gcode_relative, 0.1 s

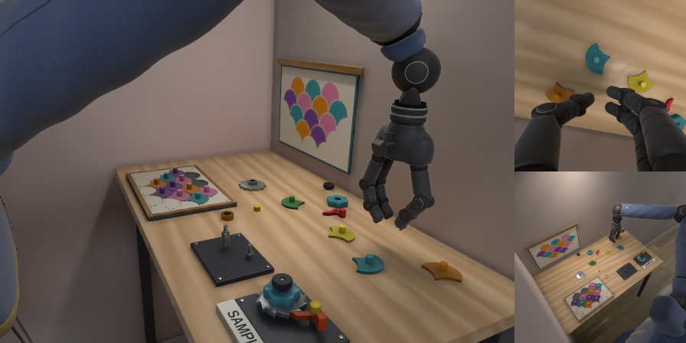R 802 -416 84, -1 2 -100, -8 100 2, 19, tips 0 -21 177, 15 20 178, -15 20 178. Base. Camera 224 -878 395, 49 81 -32, 86 -51 2

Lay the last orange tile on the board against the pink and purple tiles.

G91 G1 X9.1 Y-22.4 Z-2.1 A0.0 B0.0 C1.7 S18.7
